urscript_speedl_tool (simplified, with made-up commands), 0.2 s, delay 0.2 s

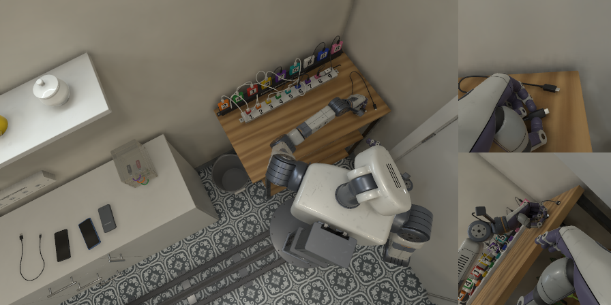R 484 1415 453, -92 -2 40, 40 -2 92, 96, tips 15 -12 123, 21 106 124, 4 106 125, -13 107 122, -28 104 102. L 504 1437 686, 45 88 -13, -59 19 -78, 3, tips 18 -33 106, 18 -59 108, 7 -44 74, -10 -40 66, -22 -39 60. Base. Camera 2256, -13 94 32, 99 13 0

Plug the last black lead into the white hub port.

right: speedl(in_tool([0.000, 0.000, 0.000, 0.00, 0.00, 0.00]), a=5)
right: rq_move(0)
right: set_thumb([0.000, 0.000, 0.000])
right: set_index([0.000, 0.000, 0.000])
right: set_middle([0.000, 0.000, 0.000])
right: set_ring([0.000, 0.000, 0.000])
right: set_little([0.000, 0.000, 0.000])
left: speedl(in_tool([0.000, 0.000, 0.000, 0.00, 0.00, 0.00]), a=5)
left: rq_move(255)
left: set_thumb([0.007, -0.048, -0.019])
left: set_index([0.006, 0.024, -0.024])
left: set_middle([0.000, 0.000, -0.013])
left: set_ring([0.000, 0.000, -0.013])
left: set_little([0.004, 0.000, -0.011])
set_base([0.000, 0.000, 0.00])
